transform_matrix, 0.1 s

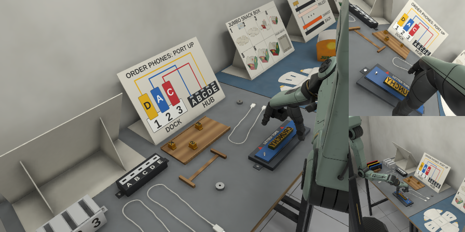R 239 -407 73, 1 -3 -100, 95 -30 2, 78, tips 19 -11 148, 20 120 150, 8 53 90, -13 48 80. Base. Camera 115 357 660, 48 -68 -56, -86 -49 -14
matrix: 0.297 0.955 0.010 0.239 0.955 -0.296 -0.028 -0.407 -0.024 0.018 -1.000 0.073; gripper: 0.078; thumb: 0.019 -0.011 0.148; index: 0.020 0.120 0.150; middle: 0.008 0.053 0.090; ring: -0.013 0.048 0.080
base: 0.000 0.000 0.000

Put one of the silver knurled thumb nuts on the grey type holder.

matrix: 0.263 0.965 0.011 0.245 0.964 -0.263 -0.027 -0.396 -0.024 0.018 -1.000 0.073; gripper: 0.066; thumb: 0.019 0.001 0.149; index: 0.020 0.114 0.150; middle: 0.008 0.053 0.089
